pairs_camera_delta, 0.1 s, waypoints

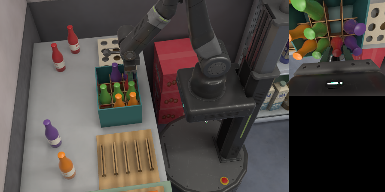R -64 -90 1440, 0 61 80, -14 -79 60, 40. Base. Camera 1238, 0 -61 -79

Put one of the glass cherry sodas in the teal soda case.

position x=+0 y=+0 z=+0 rotation rx=-0.1 ry=+0.2 rz=-0.3 grip=+7 | base forward=+0 left=+0 turn_left=+0.0
